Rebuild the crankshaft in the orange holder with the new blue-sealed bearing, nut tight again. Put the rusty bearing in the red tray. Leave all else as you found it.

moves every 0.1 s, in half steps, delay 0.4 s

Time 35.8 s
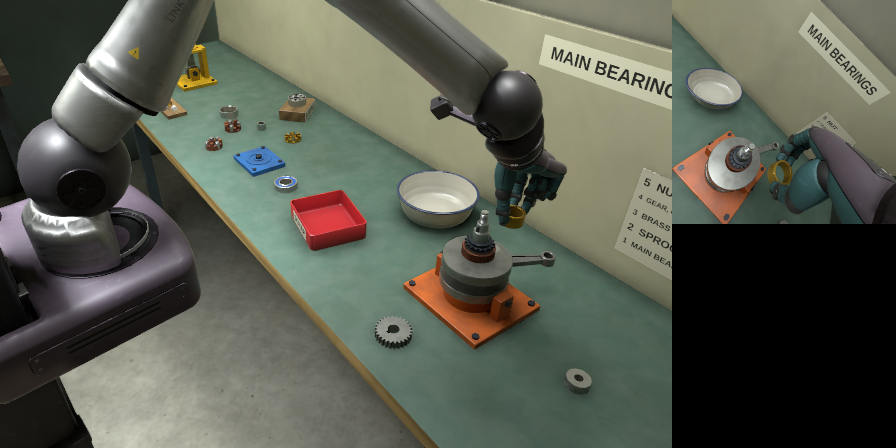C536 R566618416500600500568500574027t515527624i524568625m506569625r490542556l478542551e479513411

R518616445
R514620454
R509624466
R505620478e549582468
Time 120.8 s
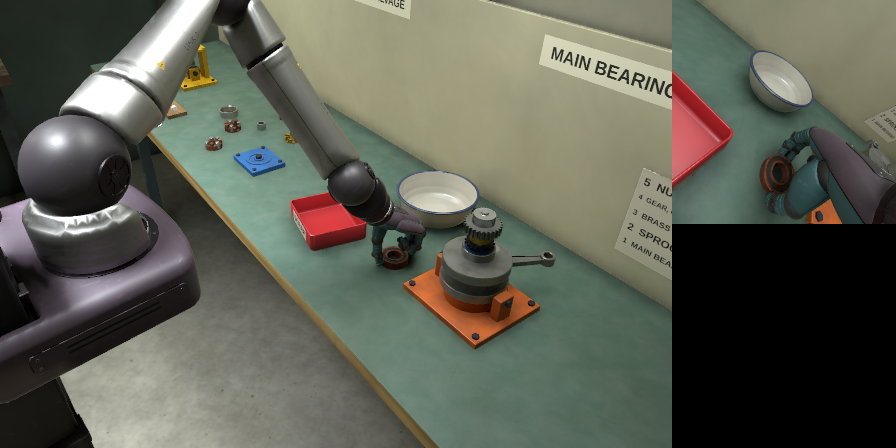C536 R528670460500600500584500554053t515513625i523580625m506580625r490540566l479539559e457548460

Ri499489499r500500497
Rt501522496i499487498m500488497r500500497l501501497
R500486497m500488498
R500464497r500500497l500500498
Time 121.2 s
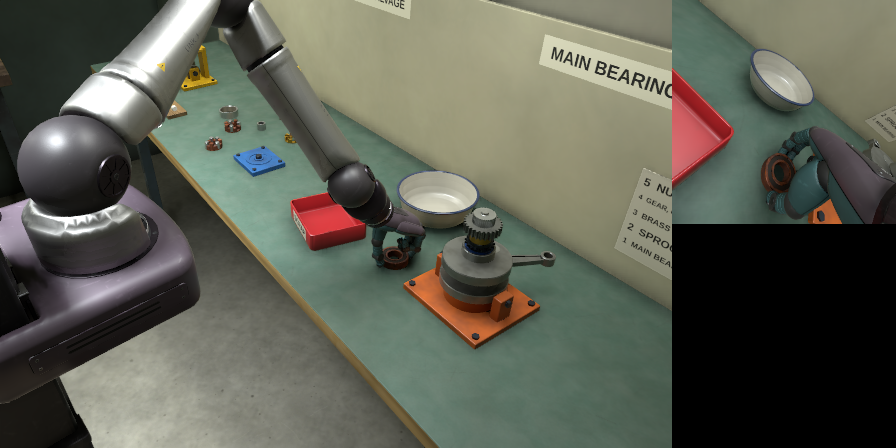C536 R528671460500600500584500554050t515515624i524580625m506579625r490540564l479539558e457549460

R497432500l500500498e489438476
R493402502t502522496r500501497l500500498e480406461
R484394510500494500500e475396451
R471406520500486500500r500501498l500501498
R459432531500474500500
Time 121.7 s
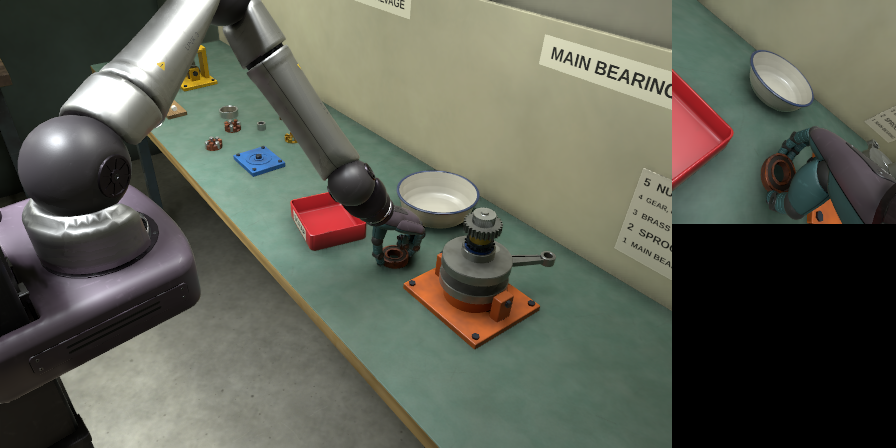C536 R528670461500600500584500554049t515515624i524579625m507579625r490540560l479540554e457547460

R450456539502464501500
R445476546502458501500r499501499l500501499
R437488549502456501500e477486497
R432496553500456500500
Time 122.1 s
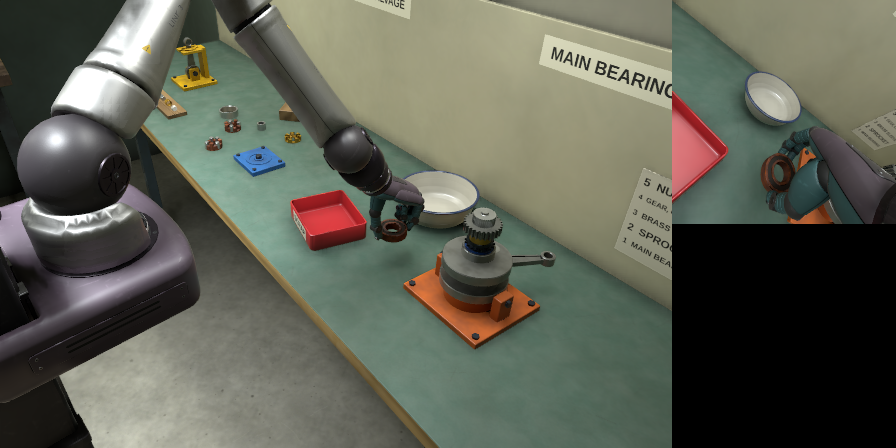C536 R525654462500600500583500556049t516515624i524579625m507579625r490541558l479540552e453531453

R429496556500456500500
R428498557500454500500
R431498557500454500500
R434502552502456501500
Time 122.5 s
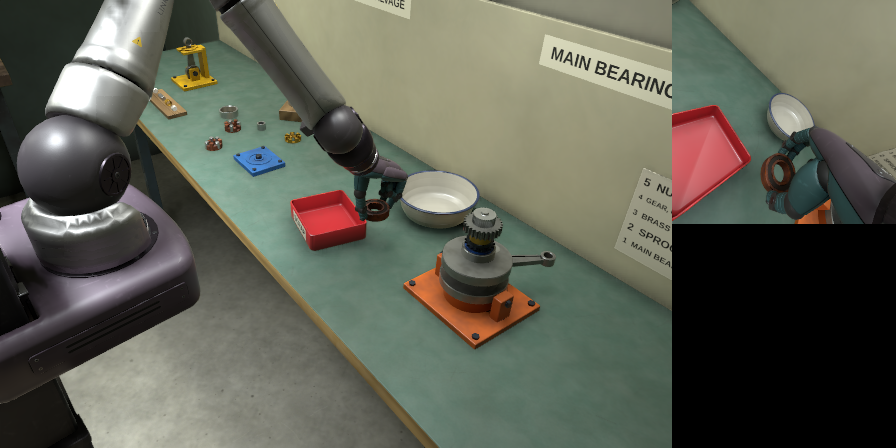C536 R517648470500600500568500573049t516515624i524579625m507579625r490542556l478542551e450525449

R439508546502460501500e486510511
R451520538502470501500
R462534528500482500500
R475536518
